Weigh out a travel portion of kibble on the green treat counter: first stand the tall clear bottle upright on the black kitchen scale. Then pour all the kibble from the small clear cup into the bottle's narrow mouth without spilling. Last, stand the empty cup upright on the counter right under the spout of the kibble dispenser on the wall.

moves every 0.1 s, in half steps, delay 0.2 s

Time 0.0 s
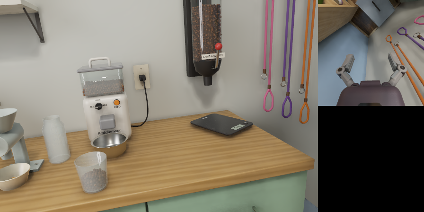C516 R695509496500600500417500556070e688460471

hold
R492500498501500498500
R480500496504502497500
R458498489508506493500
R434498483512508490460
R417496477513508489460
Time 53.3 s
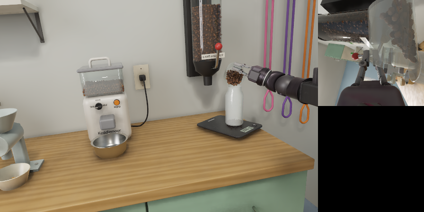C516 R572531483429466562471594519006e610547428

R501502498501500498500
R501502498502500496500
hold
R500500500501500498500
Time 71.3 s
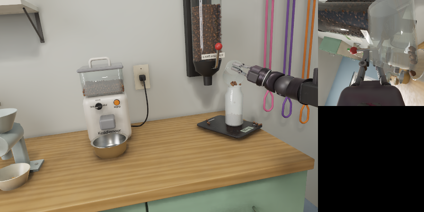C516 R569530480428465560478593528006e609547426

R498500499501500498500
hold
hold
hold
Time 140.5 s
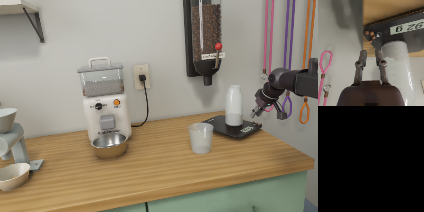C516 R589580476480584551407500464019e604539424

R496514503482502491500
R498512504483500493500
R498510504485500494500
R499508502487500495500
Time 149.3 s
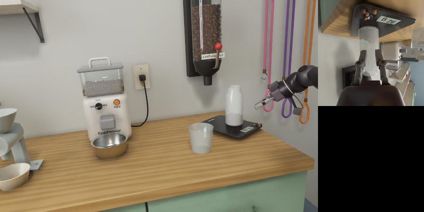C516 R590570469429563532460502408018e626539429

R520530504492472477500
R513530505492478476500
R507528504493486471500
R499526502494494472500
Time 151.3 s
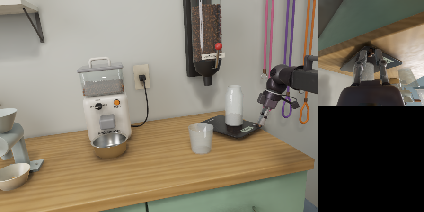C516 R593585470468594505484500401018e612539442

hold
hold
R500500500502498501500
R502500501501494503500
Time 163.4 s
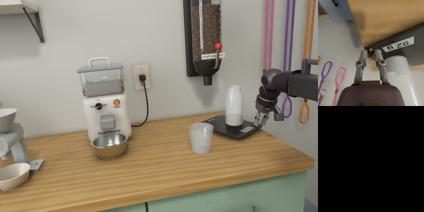C516 R589585466495594535401500486017e598539424

hold
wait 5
R500500500498500499500
R499502502496500498500
R497504501494500499500
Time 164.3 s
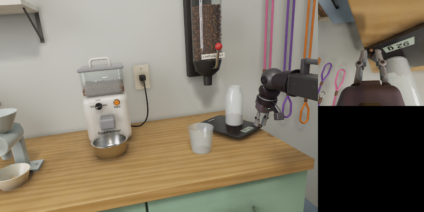C516 R590585466495594533401500486017e598539425

R498504499492500498500
R500504500494498499500
R500502500496498500500
hold
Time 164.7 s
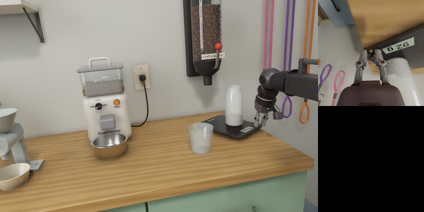C516 R589586466496596529401500486017e598539427

hold
hold
hold
R500500500500500500492
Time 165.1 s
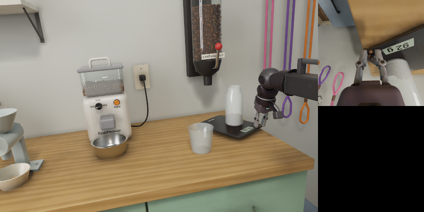C516 R589586466496596527401500485017e598539428

hold
hold
hold
hold
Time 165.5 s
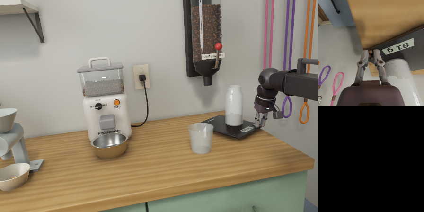C516 R589586466496596527401500485008e598539428

hold
hold
hold
hold
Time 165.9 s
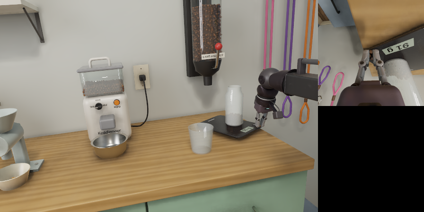C516 R589586466496596527401500485007e598539428

R500498500503500499500
R500496500507500499500
R500494500511500501500
R500492500512500502500
R500492500514500503500
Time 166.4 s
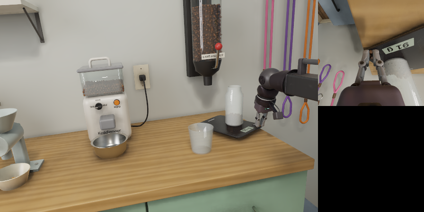C516 R589586466496595530401501485007e598539427

R500490500514500503500
R501490498514500503500
R501490498512500502500
R501492498511500501500
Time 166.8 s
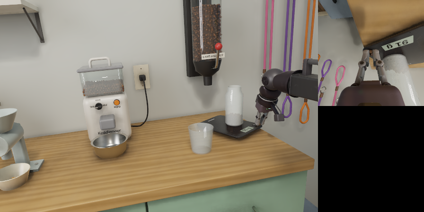C516 R589584466494592540401500485007e598539422

R500494500506500501500
hold
hold
hold
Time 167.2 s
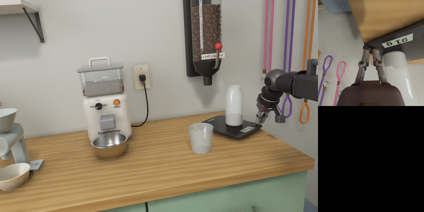C516 R589583465493589546401500485007e599539418

R494496499504504500500
R485492499509506500500
R475486496517512498500
R467478494524516497500
R461472493528518499500
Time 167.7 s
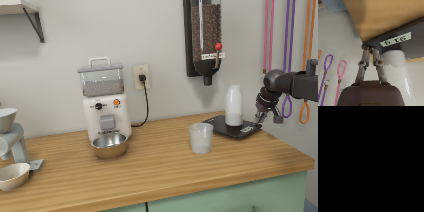C516 R588582465494587549401501487007e597539417

R460468495530520500500
R462466498530520498500
R462462500532518499500
R460460499532518499500
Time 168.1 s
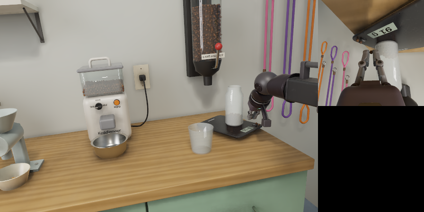C516 R580577464503576565400503501007e587539409

R458460498530520498500
R452460493530522500500
R452460493530522500500
R468454501530516498500
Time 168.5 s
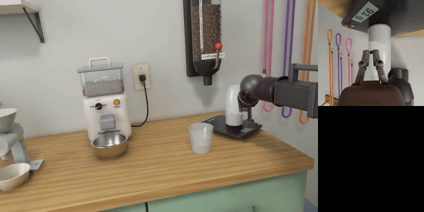C516 R571568464515560579401503516007e575539402

R484448514532508494500
R500444522534502491500
R508442527534500491500
R514444534533500493500
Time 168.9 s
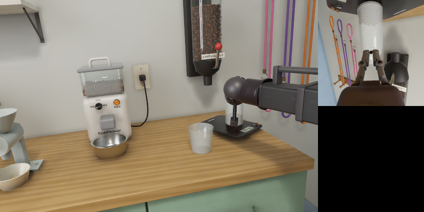C516 R564559464526540588404500528007e565539399

R516450542529500493500
R517466550519500494500
R515484549509500496500
R513492536504500497500
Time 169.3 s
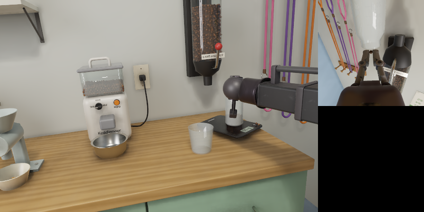C516 R566547472528515595404500528007e566539405

R507496522
R504498509
R503498504500500500514
hold
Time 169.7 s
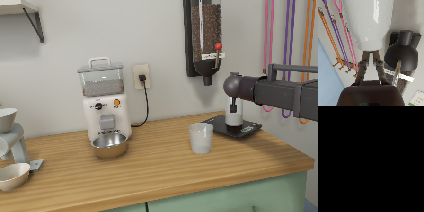C516 R568545479528512595404500528007e567539410

hold
R500500500500500500500
hold
hold
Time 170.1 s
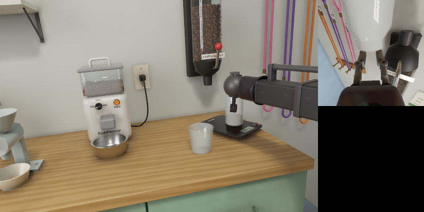C516 R568545479528512595404500528022e567539410

hold
hold
hold
hold
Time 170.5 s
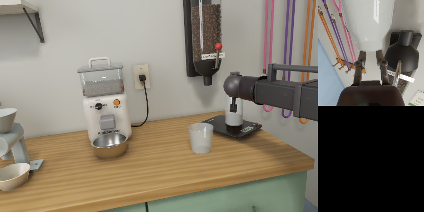C516 R568545479528512595404500528022e567539410

hold
R498498487
R494498469
R482500443
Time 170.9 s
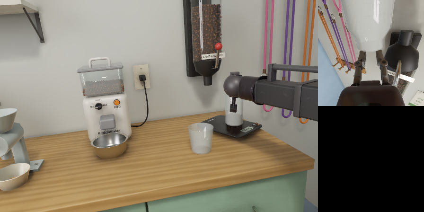C516 R568545479528512595404500528022e567539410

R471502426497500501519
R460512418493502501500
R453520418487502502500
R445528424483504502500
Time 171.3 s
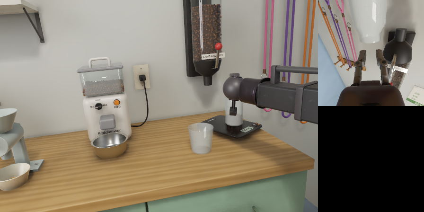C516 R565545468528512595404500528023e564539400

R441534428480504503500
R435538434476504503500
R430542440475504505500
R423544453472506506500
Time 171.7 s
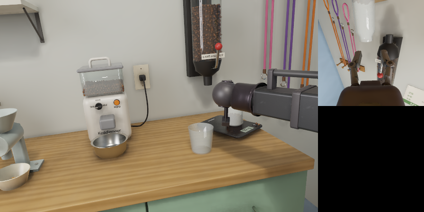C516 R553551451530523593405502530041e554539386

R418544466471506503500
R412544474471506503500
R409542475472506506500
R419536473475504505500
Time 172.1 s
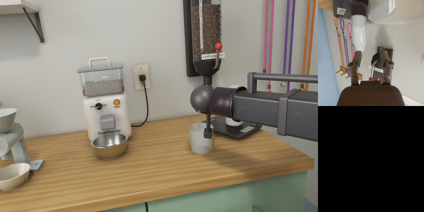C516 R537560441532542585406505533041e539539381

R433528476480504503500
R453520482486502501500
R472512490490502502500
R488506496
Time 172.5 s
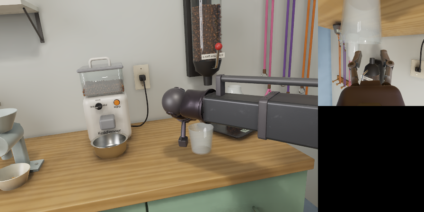C516 R519567435534557575407508535041e522539382

R496502500
hold
hold
R503502506
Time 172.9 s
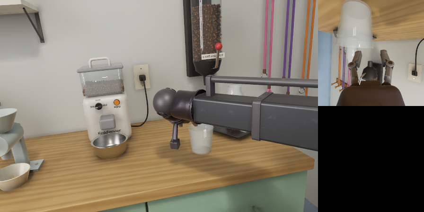C516 R515569434534560572407509536041e518539382

R505504512497500501500
R508506520495502502500
R509508525494502503500
R508512524491502504500
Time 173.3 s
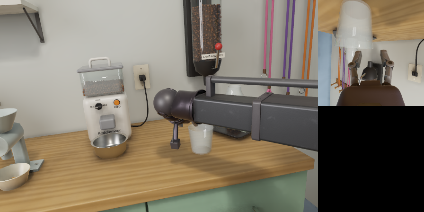C516 R516570435534561572407509536040e519539385

R505516516488502505500
R503516508486500504500
R502516501488500505500
R499512497489500503500
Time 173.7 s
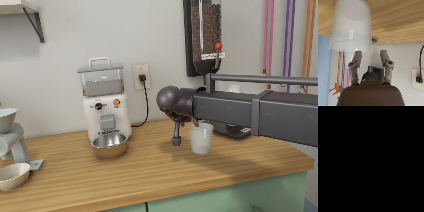C516 R517572439533566567407509537041e520539389

R499510497492500503500
R499508497495500502500
R501504498496500503500
hold
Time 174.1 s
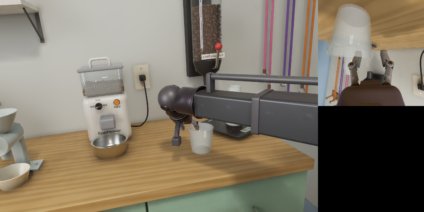C516 R517575439531572562407509536041e521539392

hold
R500500500500500500460
hold
hold
